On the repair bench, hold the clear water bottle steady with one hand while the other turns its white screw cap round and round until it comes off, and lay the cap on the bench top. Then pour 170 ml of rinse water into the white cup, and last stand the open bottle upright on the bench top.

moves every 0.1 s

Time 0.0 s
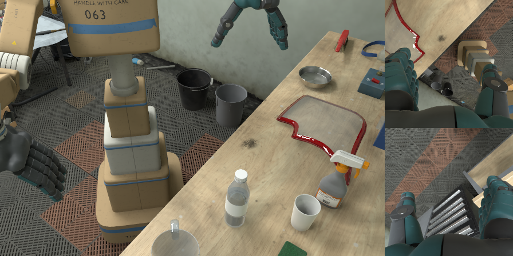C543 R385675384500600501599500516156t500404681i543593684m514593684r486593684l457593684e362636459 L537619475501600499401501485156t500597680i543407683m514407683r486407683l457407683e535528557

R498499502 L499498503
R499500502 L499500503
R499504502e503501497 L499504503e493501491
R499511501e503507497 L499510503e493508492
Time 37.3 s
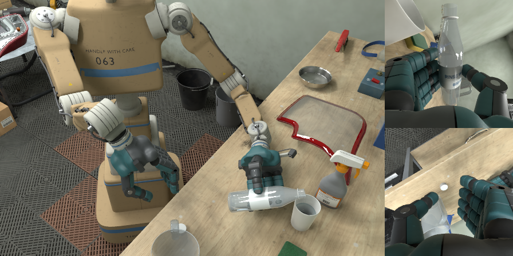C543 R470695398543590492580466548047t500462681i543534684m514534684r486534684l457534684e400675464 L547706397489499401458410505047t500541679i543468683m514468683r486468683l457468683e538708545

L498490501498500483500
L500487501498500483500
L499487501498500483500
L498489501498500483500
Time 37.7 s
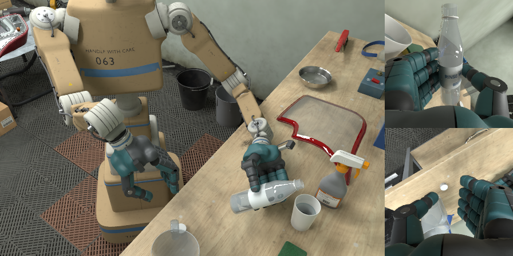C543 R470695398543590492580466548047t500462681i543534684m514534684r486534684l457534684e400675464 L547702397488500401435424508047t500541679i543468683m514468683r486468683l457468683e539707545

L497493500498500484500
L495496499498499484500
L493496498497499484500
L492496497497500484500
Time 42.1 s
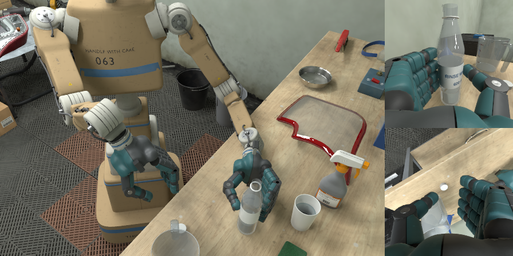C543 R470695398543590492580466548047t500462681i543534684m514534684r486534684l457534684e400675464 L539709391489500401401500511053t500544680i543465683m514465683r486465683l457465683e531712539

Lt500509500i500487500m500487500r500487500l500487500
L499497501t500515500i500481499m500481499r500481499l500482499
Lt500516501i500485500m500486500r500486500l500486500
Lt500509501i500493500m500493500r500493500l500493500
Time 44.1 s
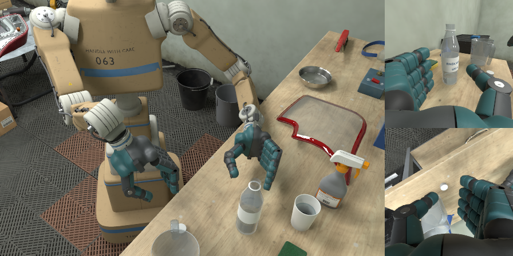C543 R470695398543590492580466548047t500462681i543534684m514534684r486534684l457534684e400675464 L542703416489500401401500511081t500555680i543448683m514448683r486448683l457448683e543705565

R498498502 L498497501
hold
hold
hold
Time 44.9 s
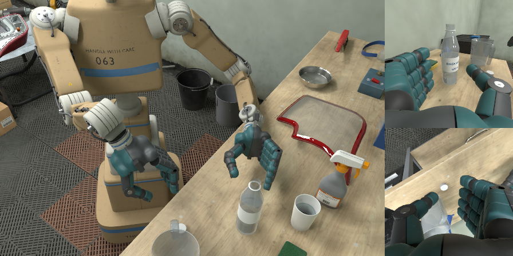C543 R470695398543590492580466548047t500462681i543534684m514534684r486534684l457534684e400675464 L542703416489500401401500511081t500555680i543448683m514448683r486448683l457448683e543705565

hold
hold
hold
hold
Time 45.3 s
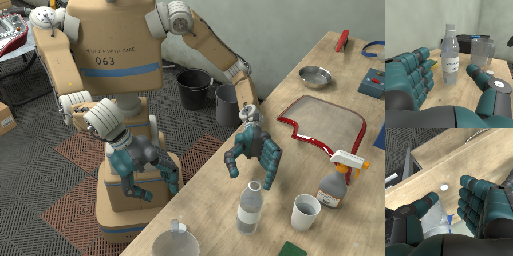C543 R470695398543590492580466548047t500462681i543534684m514534684r486534684l457534684e400675464 L542703416489500401401500511081t500555680i543448683m514448683r486448683l457448683e543705565

done
